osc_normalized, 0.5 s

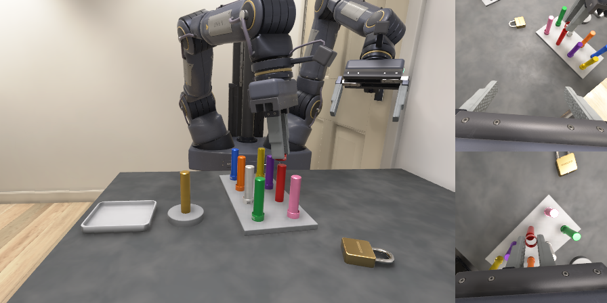R 628 0 108, 8 15 -99, 87 -50 -1, 19. L 519 195 166, 47 -33 -82, -58 -82 0, 110. Camera 1083 -102 226, -97 2 -26, 1 100 2

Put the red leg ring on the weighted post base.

[-0.008, 0.026, -0.004, -0.003, -0.003, 0.002, 0.76, 0.000, 0.001, 0.000, 0.000, 0.000, 0.000, -1.00]
